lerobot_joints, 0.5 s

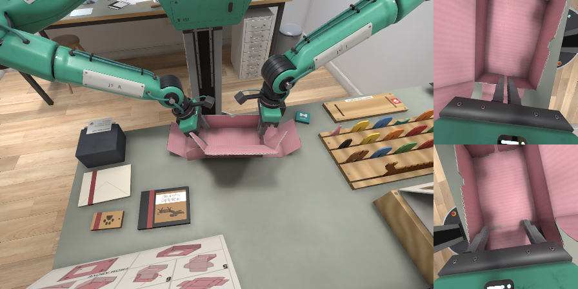R joints 84 38 -122 121 57 -40 17, 431 -73 24, 9 40 -91, 98 -20 1, 77. L joints 94 31 -121 113 81 -59 -18, 477 109 66, -1 -5 -100, -98 20 0, 9. Torso joints 698. Base. Camera 882 -108 579, -59 10 -80, 19 98 -2
{"right_j1.pos": 83.7, "right_j2.pos": 37.8, "right_j3.pos": -121.8, "right_j4.pos": 120.6, "right_j5.pos": 57.0, "right_j6.pos": -39.7, "right_j7.pos": 16.9, "right_grip.pos": 70, "left_j1.pos": 94.1, "left_j2.pos": 30.8, "left_j3.pos": -121.4, "left_j4.pos": 113.5, "left_j5.pos": 81.5, "left_j6.pos": -59.0, "left_j7.pos": -18.0, "left_grip.pos": 8, "t1.pos": 697.9, "forward.pos": 0.0, "left.pos": 0.0, "turn_left.pos": 0.0}

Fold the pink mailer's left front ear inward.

{"right_j1.pos": 86.9, "right_j2.pos": 49.0, "right_j3.pos": -123.7, "right_j4.pos": 117.9, "right_j5.pos": 70.6, "right_j6.pos": -35.7, "right_j7.pos": -4.5, "right_grip.pos": 100, "left_j1.pos": 92.9, "left_j2.pos": 30.5, "left_j3.pos": -122.0, "left_j4.pos": 112.6, "left_j5.pos": 81.0, "left_j6.pos": -58.3, "left_j7.pos": -18.3, "left_grip.pos": 12, "t1.pos": 696.1, "forward.pos": 0.0, "left.pos": -0.1, "turn_left.pos": 0.0}
